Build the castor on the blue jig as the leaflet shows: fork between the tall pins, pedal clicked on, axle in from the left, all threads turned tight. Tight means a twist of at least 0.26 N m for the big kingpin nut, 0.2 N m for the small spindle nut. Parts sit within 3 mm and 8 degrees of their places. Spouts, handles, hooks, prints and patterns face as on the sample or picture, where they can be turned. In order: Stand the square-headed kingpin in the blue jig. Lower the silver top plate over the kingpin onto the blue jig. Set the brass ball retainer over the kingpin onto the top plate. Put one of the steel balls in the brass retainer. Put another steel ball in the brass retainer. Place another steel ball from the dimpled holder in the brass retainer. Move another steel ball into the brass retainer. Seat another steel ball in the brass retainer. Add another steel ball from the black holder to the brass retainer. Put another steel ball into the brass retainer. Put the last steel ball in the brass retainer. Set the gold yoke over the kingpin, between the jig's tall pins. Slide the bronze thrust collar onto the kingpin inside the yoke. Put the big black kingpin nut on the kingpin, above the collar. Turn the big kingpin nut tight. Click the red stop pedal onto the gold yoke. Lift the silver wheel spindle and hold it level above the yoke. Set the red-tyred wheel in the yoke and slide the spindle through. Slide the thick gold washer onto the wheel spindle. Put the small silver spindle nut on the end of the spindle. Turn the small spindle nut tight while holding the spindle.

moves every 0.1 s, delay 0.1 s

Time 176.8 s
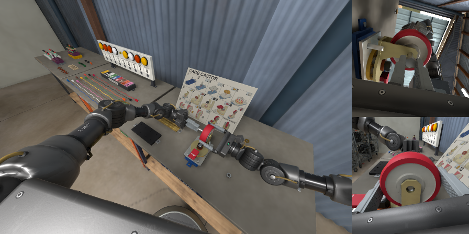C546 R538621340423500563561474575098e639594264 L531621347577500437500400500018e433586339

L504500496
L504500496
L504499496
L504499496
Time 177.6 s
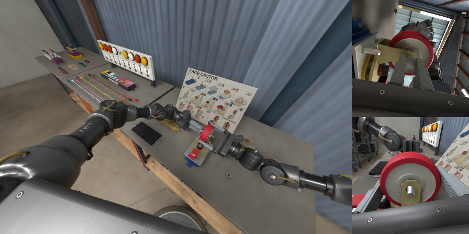C546 R538621340423500563561474575098e639594264 L535621344577500437500400500018e435587339

L502499498
hold
hold
hold
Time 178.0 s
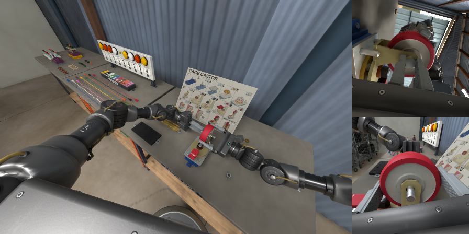C546 R538621340423500563561474575098e639594264 L536621343577500436500400500018e435587339

R500500500500500500510
hold
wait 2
R503500497
R508500492 L499499500500498500500
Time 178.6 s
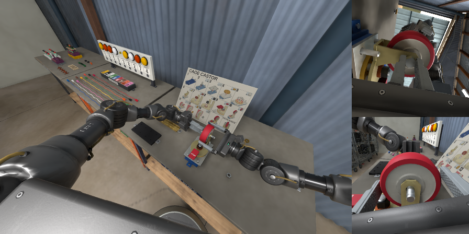C546 R538621341423500563561474575108e639594264 L536621343577500437500400500018e435587339

R518500484e513492484
R530499474e520487472 L499498501
R540502476496500495500e526475468
R545509486489500486500e527460474 L500499500
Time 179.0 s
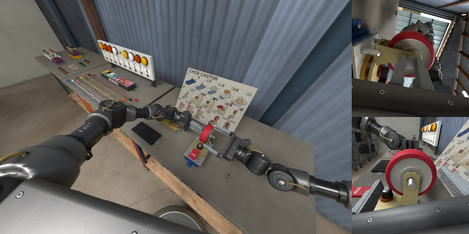C546 R545621335423500564561473574108e644591258 L535621343578500438500400500018e434587339

R545513500484500478460 L500499500500499499500
R542516510481499473460
R541517514479498470460
R541517515478499469500
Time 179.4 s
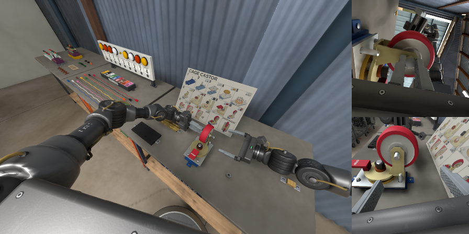C546 R563626333427533560554473580108e653573251 L535621343578500438500400499018e433587339

R543517515477499469500
R543515514477498469500e482455545
R544514514477498469460e473455552
R544513514477498469460
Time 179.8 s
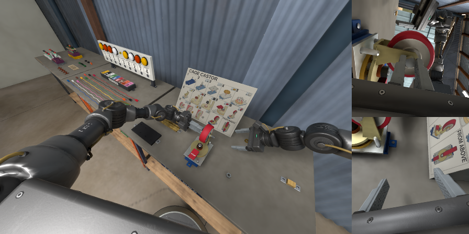C546 R580633338449576541541480589079e650556263 L535621344578500438500400499018e434587339

R544513513477498470470 L500500500
R543513512478498471500
R535514509482498476500
R522515506487498484500
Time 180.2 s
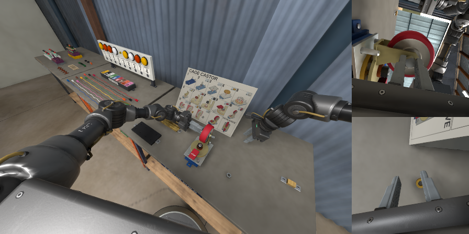C546 R599638343485598512533493594038e634543285 L535621343578500438500400499018e434587339

R511512503493499492500
R504507501
hold
R499501500500499499500
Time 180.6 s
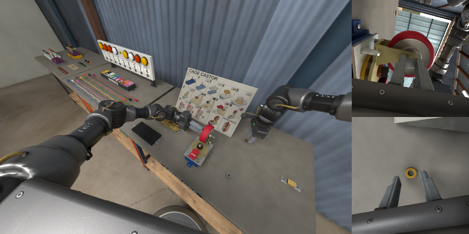C546 R605642345499600500531500595038e624543294 L535621343578500438500400499018e434587339

hold
hold
R499505501
R499511501
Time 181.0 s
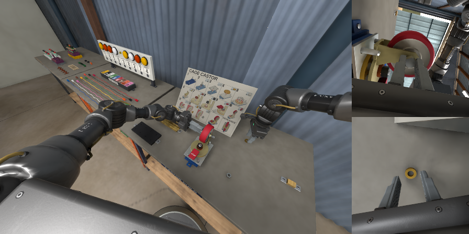C546 R605643345500600500530500595038e624543294 L535621343579500438500400499018e434587339

R499514500
R500512500
R500508500
hold
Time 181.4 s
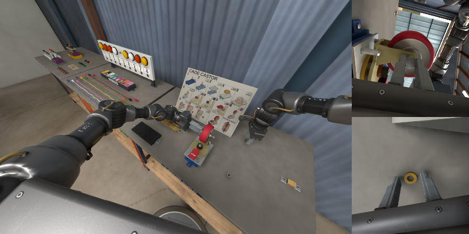C546 R605648345500600500530500595038e623546295 L535621343578500438500400499018e433587339

hold
hold
R500499500500500500480
hold
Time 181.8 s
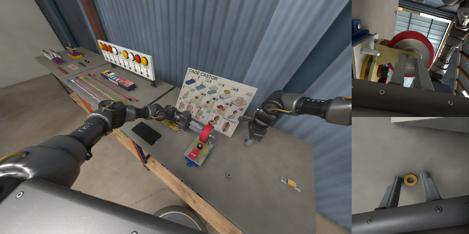C546 R605648345500600500530500595038e623547296 L535621343579500438500400499018e434587339

hold
hold
R499496499501501501500
R497489499
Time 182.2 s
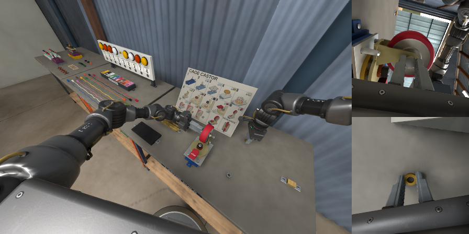C546 R605648345500600500530500595022e623547296 L535621343579500438500400499018e433587339

R489483497506500507500
R475481493513500516500
R464481490518501524500
R458482488521502529500
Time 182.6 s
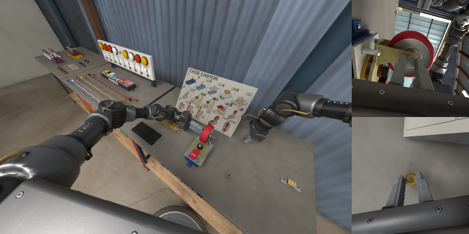C546 R598642344486598512532493595022e631545288 L535621343579500438500400499018e434587339

R457483488521502530500
R456482487522502531500e535531447
R456481487522501531500
R457480487522501531500
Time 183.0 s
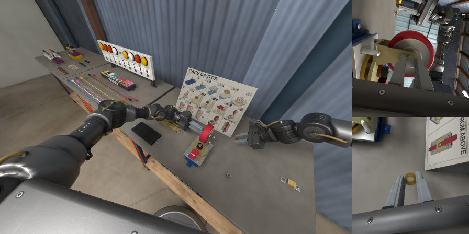C546 R580635339450577539540480590022e647554268 L535621343578500438500400499018e433587339

R459480486521501531500
R460480485521501531500
R460480486521501530500
R460480488521501529500
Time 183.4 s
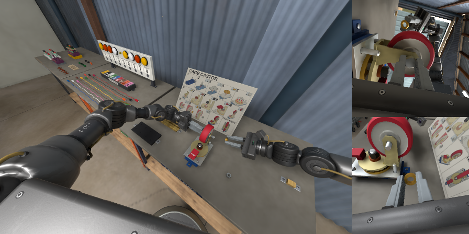C546 R564627333426536557551474582022e653570253 L535621343579500438500400499018e433587339

R464484491518501524500
R474490497511501516500
R484495501506500508500e490516509
hold
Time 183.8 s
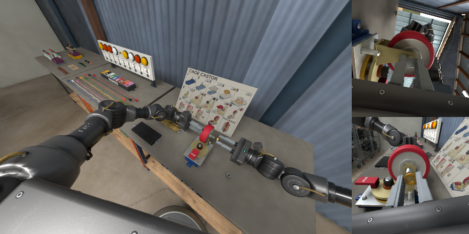C546 R551621331421502562559474576022e648587252 L535621343579500438500400499018e433587339

hold
hold
hold
R498501501500501500500
R496501501500502500500
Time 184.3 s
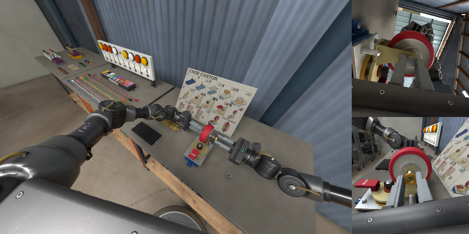C546 R550621331421500562559473576022e647589253 L535621343579500438500400499018e434587339

R496500502500502500500
R497500502
R497500502
R497500501
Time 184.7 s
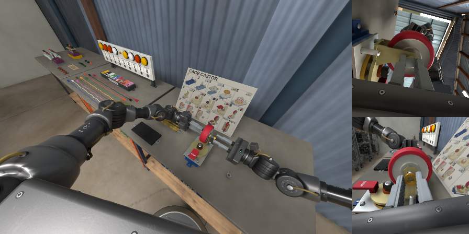C546 R549621332422500563561473575022e646590254 L535621343579500438500400499018e434587339

hold
hold
R500500500
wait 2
R496499503
R492499507
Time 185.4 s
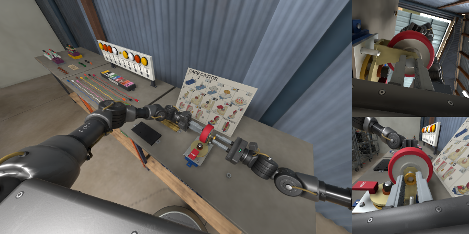C546 R548621332423500563561473575022e645590255 L535621343579500438500400499018e434587339

R492499507
R494500505
hold
hold
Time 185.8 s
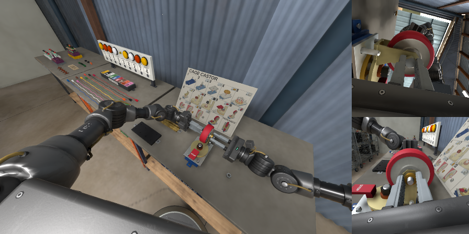C546 R545621335422500563561473575022e644591257 L535621343578500438500400499018e434587339

hold
R500500500500500500512
hold
hold
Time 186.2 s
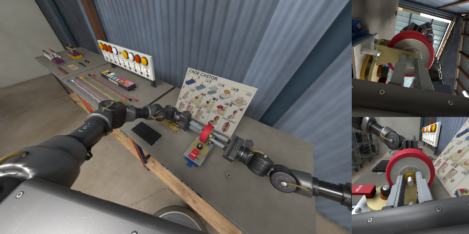C546 R545621335423500563561473575022e643591258 L535621343579500438500400499018e434587339

hold
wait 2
R503499497
R508499493
R516496486499500499500
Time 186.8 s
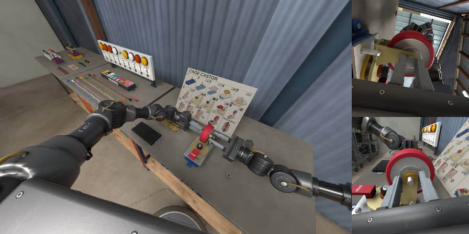C546 R545621335423500563561473575034e644591257 L535621343579500438500400499018e434587339

R524491478497500497500
R524492474491500492500
R517500473483500484500
R510511474476501479500
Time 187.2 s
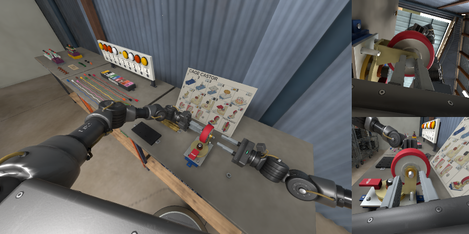C546 R554619327423507563560475576034e650584248 L535621343578500438500400499018e433587339

R506517477474501477500e507460507
R504520478474502476500e500460524
R504520478474502475500e493461538
R505520478474503475500e483459552
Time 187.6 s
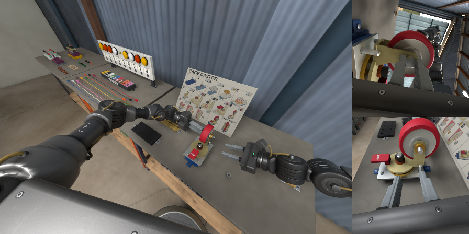C546 R557624317433551554555485582034e654567249 L535621343579500438500400499018e433587339

R506519478474504474500
R507518478475504474500
R507517477476505473500
R508517477476505473500 L500499500
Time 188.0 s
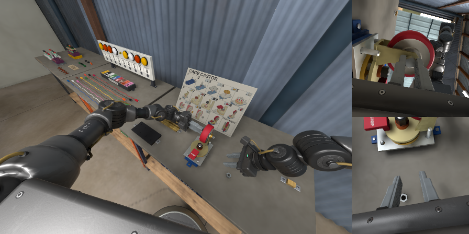C546 R559632307459585532555495583034e645550272 L535621343579500438500400499018e433587339

R508518478477505474500
R506518482482505478500e437483549
R503517487488503485500
R501513493493501492500
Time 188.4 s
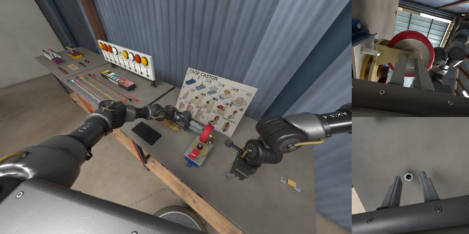C546 R563639299493600506560499580034e620539297 L535621343579500438500400499018e434587339

R501507496
hold
hold
hold
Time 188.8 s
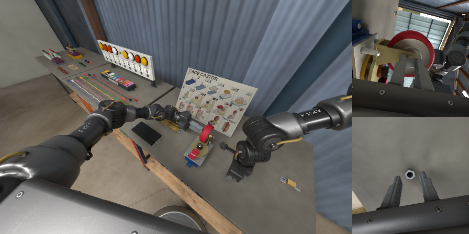C546 R563643297500600500561500579034e613540301 L535621343578500438500400499018e433587339

hold
hold
R499505500
R499511500500499500500
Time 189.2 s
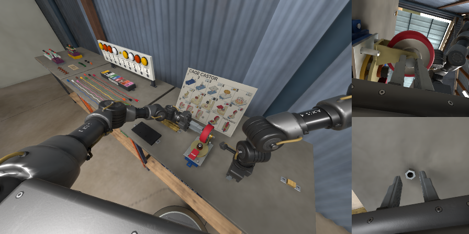C546 R563643297500600500561500579034e613540301 L535621343579500438500400499018e434587339

R500514500
R500512500
R500508500
hold
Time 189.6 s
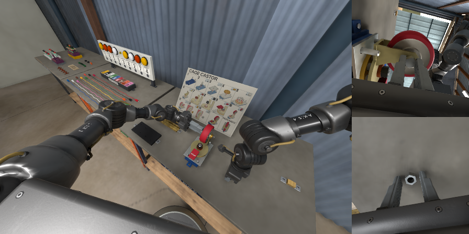C546 R563648297500600500560500580034e613544302 L535621343578500438500400499018e434587339

R500500500
hold
hold
R500500500500500500479
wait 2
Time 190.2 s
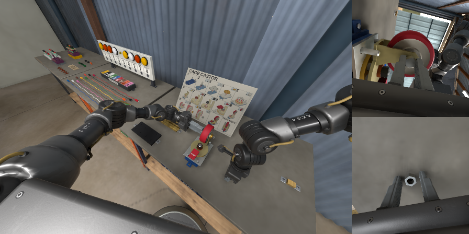C546 R563648297500600500560500580032e613545302 L535621343579500438500400499018e434587339

hold
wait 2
R500496500501500501500
R500489501502500502500
R497483507506498507500
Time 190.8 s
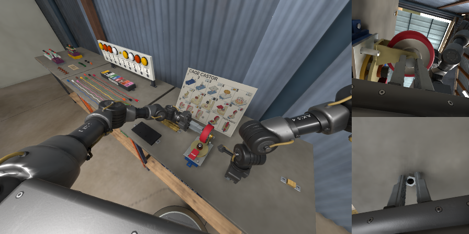C546 R563648297500600500560500580018e614545302 L535621343579500438500400499018e434587339

R493480515513496516500
R491480521519495523500
R491482524523495527500e569528436
R492484525525496527500
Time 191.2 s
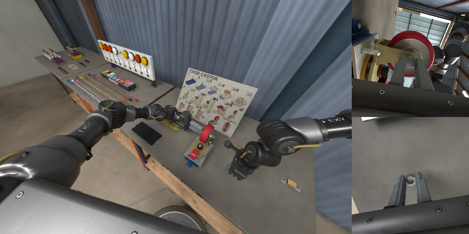C546 R560641303480597515557498582018e629545290 L535621343579500438500400499018e434587339

R492484525525496527500
R492482526526496526500
R493481526527497526500
R494480526527497526500
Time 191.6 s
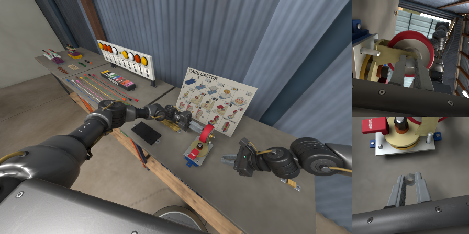C546 R556634313446573542554491584018e650562263 L535621343579500438500400499018e433586339

R496480525528498526500e504537468
R495480524528499525500e496536484
R494480524527499524500
R492484521522499520500
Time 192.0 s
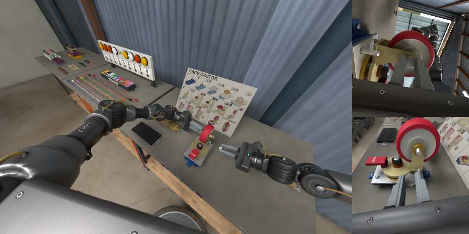C546 R554626323426530560556479580018e652577249 L535621343579500438500400499018e433587339

R490490517515500513500
R491494511508501507500
R494497505503500503500
hold
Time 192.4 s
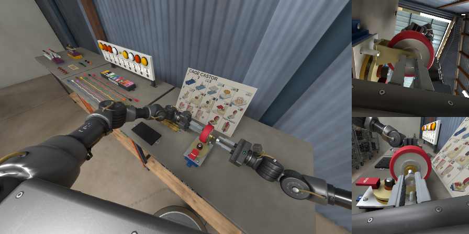C546 R551621330423501563561473575018e647589251 L535621343578500438500400499018e434587339

hold
hold
R498500501
R496500503
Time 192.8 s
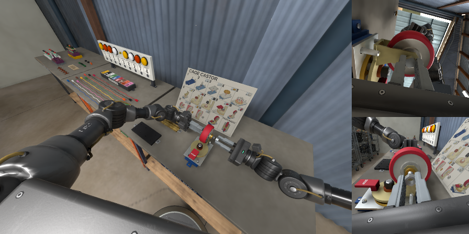C546 R550621331422500563561473575018e647589252 L535621343579500438500400499018e434587339

R496500503
R496500503
R497500502
R498500502
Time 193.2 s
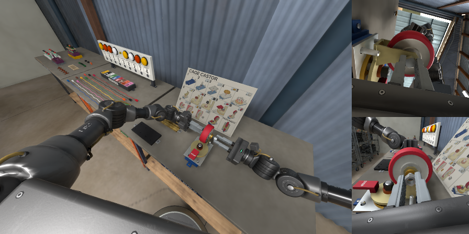C546 R549621332422500563561473575018e646590253 L535621343579500438500400499018e434587339

hold
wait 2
R498500500
R497500502
R496500503
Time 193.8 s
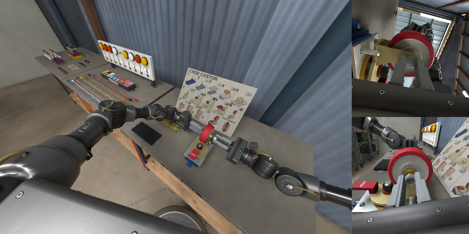C546 R548621332422500563561473575018e646590254 L535621343579500438500400499018e434587339

R497500502
R498500501
hold
hold
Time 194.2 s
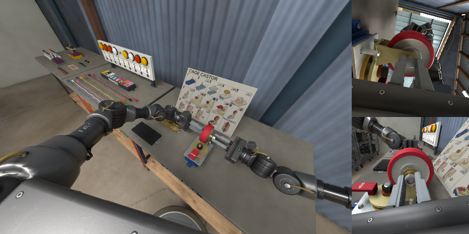C546 R547621333422500563561473575018e645591255 L535621343579500438500400499018e434587339

hold
R499499500
hold
R499499501
R499500500
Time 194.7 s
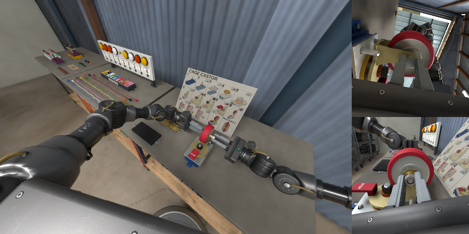C546 R547621334422500563561473575018e645591255 L535621343578500438500400499018e434587339

hold
hold
R499500500485501512500 L500500500517500486500
R499500499470500525500 L500500500535500472500
R499500499462500531500 L501500499544499465500
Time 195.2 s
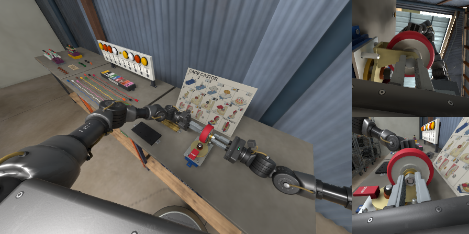C546 R546621334423500563563490577018e644591255 L535621343578500438487402484018e434587339

R499500499461500532500e500503498 L501499500545499464500
R499500499461500532500 L501500500545499464500
R499500500461500532500 L500500501544499464500
R499499500460500532500 L500500501544499464500
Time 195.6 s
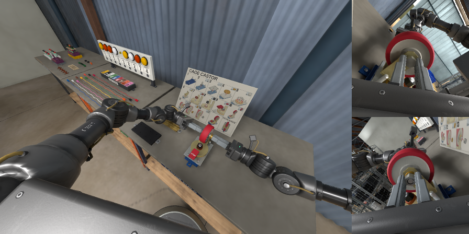C546 R547621334423500563552557563018e644593254 L535621343578500437447448434018e436585340

R499499500461500532500e499503498 L501500501545499464500
R499499499461500533500 L501500500545498465500
R498499499461500532500 L501500500545498465500
R498499499461500532500 L500500501545499465500
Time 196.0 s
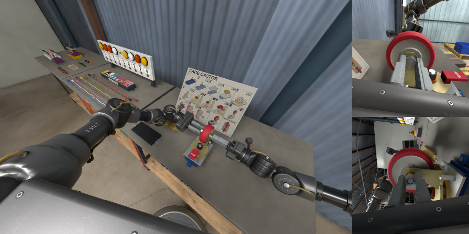C546 R546621334423500564515597518018e644594252 L535621343578500438440526424018e439586339

R498499499461500532500e499503498 L500500501542499467500e515505497
R498499499462499533500 L500501500527499479500
R499499499464499531500
R499499499476499520500
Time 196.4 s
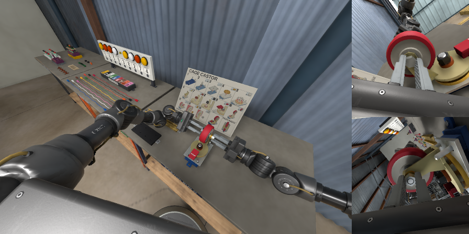C546 R546622334423500564471589465018e644596251 L535621343578500438460577450018e444587339

L500500500500500500500
hold
hold
hold
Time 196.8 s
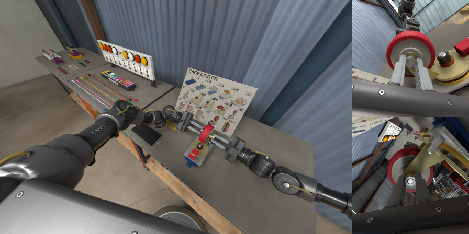C546 R546621334423501564461579452018e644597250 L535621343578499438461577450018e444588338

hold
hold
R500500500500500500500
hold
hold
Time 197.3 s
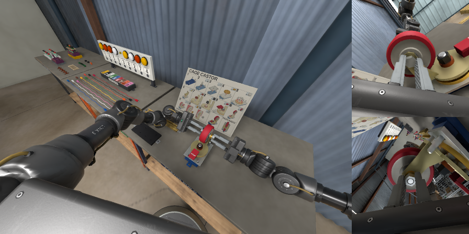C546 R546622334423501564461579452018e644597250 L535621343578499438461577450018e444588338

hold
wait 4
R500500500500500500510 L500500500500500500510
R500500500500500500509 L500500500500500500509
hold
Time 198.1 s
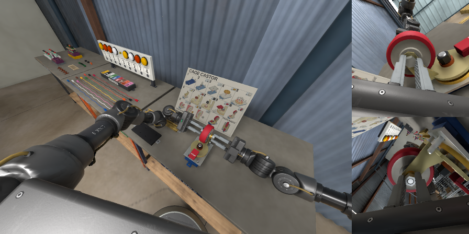C546 R546622334423501564461579452018e644597250 L535621343578499438461577449018e444588338

hold
R500500499503500498500 L500500500499500501500
R499499499515499488500 L500500500493500506500
R499499499529499477500 L500499500486500512500
